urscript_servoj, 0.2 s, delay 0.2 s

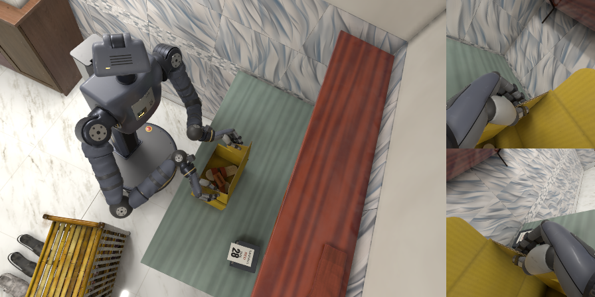R joints 48 31 -67 121 -22 -97 156, 589 -110 1036, 90 37 -24, 38 -93 0, 0, tips 15 39 124, 20 53 125, 4 52 124, -13 53 121, -28 53 109. L joints 24 8 -44 121 -53 -98 133, 556 134 1037, 97 -10 -24, -10 -99 0, 0, tips 16 -40 124, 20 -54 125, 4 -53 125, -12 -52 120, -28 -55 109. Torso joints 680. Base. Camera 557 -409 2190, -5 39 -92, 82 54 18
servoj([0.8379, 0.5337, -1.1621, 2.1170, -0.3895, -1.6898, 2.7207]) # right
rq_move(255) # right
set_thumb([0.015, 0.039, 0.124]) # right
set_index([0.020, 0.053, 0.125]) # right
set_middle([0.004, 0.052, 0.124]) # right
set_ring([-0.013, 0.053, 0.121]) # right
set_little([-0.028, 0.053, 0.109]) # right
servoj([0.4143, 0.1451, -0.7622, 2.1115, -0.9268, -1.7040, 2.3154]) # left
rq_move(255) # left
set_thumb([0.016, -0.040, 0.124]) # left
set_index([0.020, -0.054, 0.125]) # left
set_middle([0.004, -0.053, 0.125]) # left
set_ring([-0.012, -0.052, 0.120]) # left
set_little([-0.028, -0.055, 0.109]) # left
set_torso([0.680])
set_base([0.000, 0.000, 0.0000])

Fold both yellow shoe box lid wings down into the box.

servoj([0.5818, 0.5440, -1.1487, 2.1240, -0.7526, -1.5654, 2.8779]) # right
set_thumb([0.017, 0.054, 0.118]) # right
set_index([0.020, 0.045, 0.121]) # right
set_middle([0.004, 0.046, 0.122]) # right
servoj([0.2498, 0.2154, -0.8663, 2.0914, -1.1564, -1.5864, 2.6165]) # left
set_thumb([0.016, -0.056, 0.118]) # left
set_index([0.020, -0.046, 0.123]) # left
set_middle([0.004, -0.050, 0.123]) # left
set_ring([-0.012, -0.051, 0.120]) # left
set_little([-0.027, -0.054, 0.109]) # left
